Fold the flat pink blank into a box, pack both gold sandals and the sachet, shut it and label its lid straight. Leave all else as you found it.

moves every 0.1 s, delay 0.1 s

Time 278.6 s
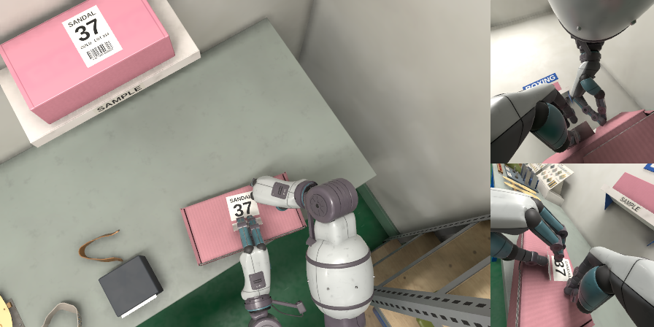C576 R516785298496599510406493533000t516556647i531555652m504566656e559770184 L503779277480553583513585449016t521461653i530424655m506424654e416765163

R500507501t500492502
L500500502498500500500
Ri503510503m500499499 L500501503494500499500
Rt502504499i503506502m501497498 L499502504492500498500
Rt503518493i502497498m501492496 L499503504492499498500
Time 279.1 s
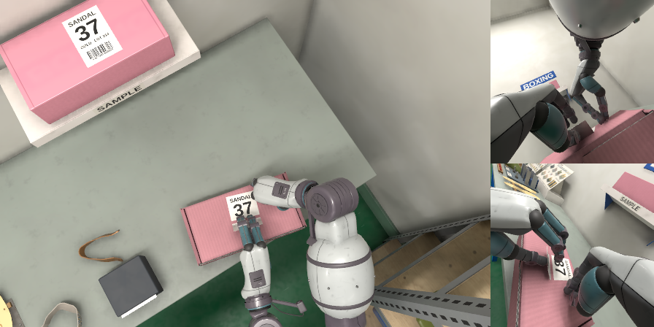C576 R517785298496599510406493533000t515548649i532556653m504565655e559770185 L503779278480557580514582444016t521461653i530424655m506424654e416765163

Rt505530486i498488493m502489494 L499503503492499498500
Rt504523489i501494496m501491495 L500502503491499498500
Rt503513494i504499499m501494497 L501502502493500499500
Rt503505498i506504502m501495498 L501502502496500499500
Rt501497501i503511505m501498500
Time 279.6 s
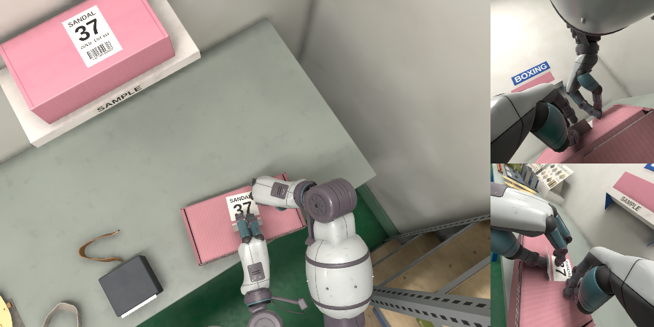C576 R516785298496599510406493533000t516557646i533551650m504565654e559770184 L503781279481567571517574435015t521459653i530424655m506424654e418766162

Rt500490503i503514506m500500501 Lt501502501
Lt501503501
Lt501499501i500505500m500503501
Rm501499499 L500502500t501497500i500506499m500504500
Rm501499499 L500503500t501496500i500507499m500505500
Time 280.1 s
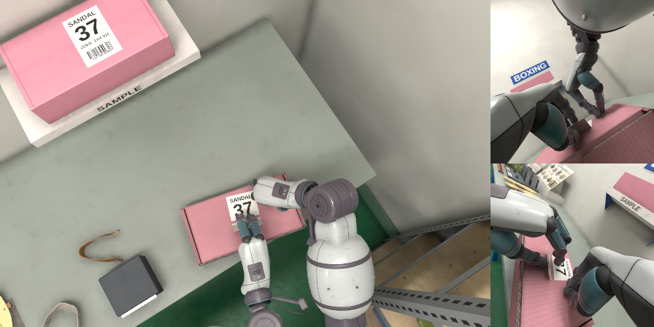C576 R517785297496599510406493533000t515548649i532555652m504565655e559770184 L503781278482568571517573434011t521457653i530426655m506426655e418766162

Rt502512496i503503501m501495497 L501503500t500496500i500506500m500506500
Rt504525489i502495497m501491495 L501503500t500497500
Rt505528487i501493496m501489495 L501503499t500497500i500505500m500505500
Rt503516492i500499499m501492496 L500502499t500497500i500502499m500504499
Rt501506497i501503502m501494497 Lt501490496i499509496m500504497
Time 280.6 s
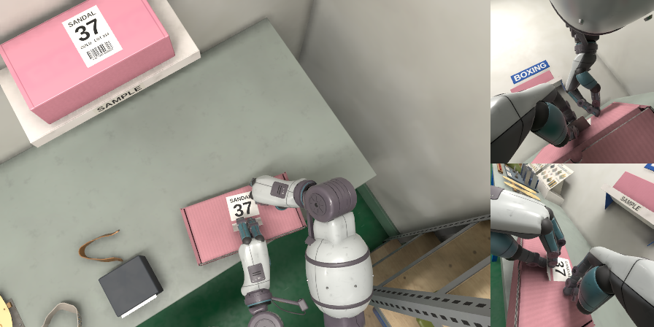C576 R516785298496599510406493533000t517558646i533552650m504564654e559770185 L503782278482568571517573434000t522451653i530433655m506433655e418766161

Rt500499500i502507504m501496499 Lt502477490i499518492m500508495
Rt500493502i502511504m501499499 Lt504466483i499524488m501512493
Rt500490503i502513504m501500500
hold
Ri503511504 L500501501
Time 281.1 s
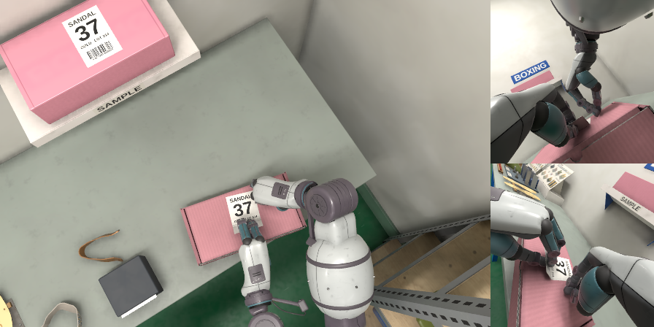C576 R516785297496599509406493533000t516554646i532555651m505565654e559770184 L503782277482568571517573434000t521449652i528435654m507434654e418766161

Rt500494502
hold
Rt501505498i503507503m500498499 L500500501
Rt503519493i502498501m500493497 L500497501
Rt505530486i501492497m501489494 L499495502e498497504
Rt504522490i501494498m501491496 L499495502
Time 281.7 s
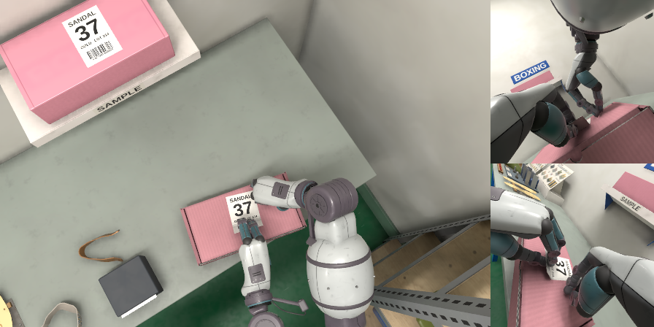C576 R516785298496599510406493533000t516551647i533555652m505563654e559770185 L503782278482568571517573434000t521449652i528435654m507434654e418766161

Rt502510495i501501501m501493497 L499495503
Rt501502499i502505503m501495498 L499496503
Rt500496501i502509504m501497499 L499497502
Rt499490502i502513504m500501500 L499499501
Ri503513504
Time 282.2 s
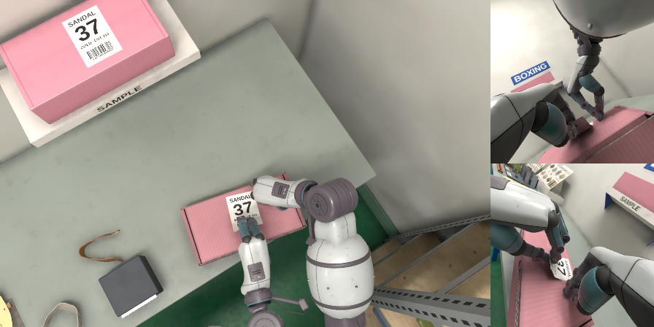C576 R516785298496599510406493533000t517555646i533553652m505564655e559770184 L503779278482568571517573434000t521449652i528435654m507434654e417765163

Rt500493502
hold
Rt501504499i503507503m501497499 L500500500
Rt503518493i502498500m501493496 L500498501
Rt504530486i501492496m501489494 L500496501
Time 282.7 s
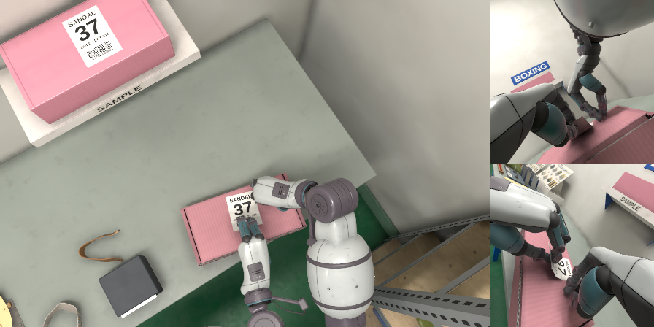C576 R516785297496599509406493533000t516548648i533555652m505564654e559770184 L503779278482568571517573434000t521449652i528435654m507434654e417765163

Rt503522491i501494498m501492496 L500495501
Rt502510496i501501501m501494497 L500495500
Rt500502499i502505503m501495498 L500494500
Rt500496501i502509503m501497499 L500494499
Rt499490503i502513504m500500501 L500495500
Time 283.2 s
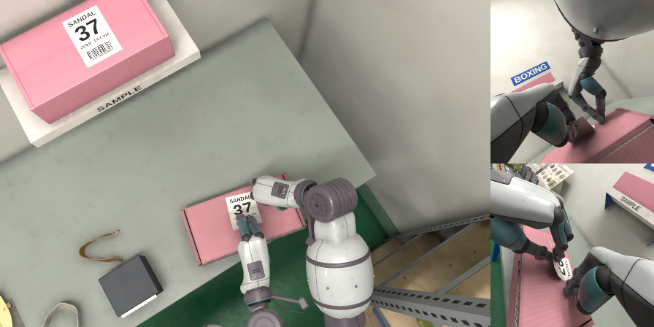C576 R516785298496599510406493533000t517557646i534553652m505564654e559770184 L503777279481568571517573434000t521449652i528435654m507434654e417765163

L499497501
R499506502m500501500
L500501502
hold
hold
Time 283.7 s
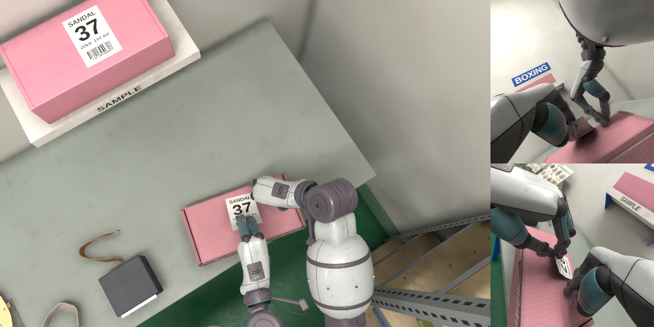C576 R516785298496599510406493533000t516552647i532554652m505564655e559770184 L502775279482568571517573434000t521449652i528435654m507434654e417765163

R498506506m500499500 L498501505500499500500
R496506511 L497501510500498500500
R495506514 L496501513e503495507
R495506514t502505499i503507503m501498499 L496501513500498500500e502494507
R495506514t503518493i503498499m501493496 L496501512
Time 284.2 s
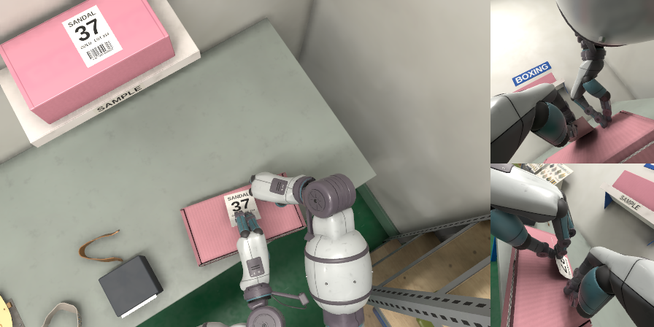C576 R515785301496599509406493533000t516548648i532555652m505564655e558769187 L501775282480568570519573434000t521449652i528435654m507434654e418764165

R495506513t505530486i498487493m501489494 L497501512500498500500
R495506513t503522490i501493497m501491495 L497501512
R496505513t502512495i504498500m501494497 L497501511500499500500
R497504509t503505498i506503502m501496498 L497501507500499500500
Rt501497500i503510503m500498499 Li501524488
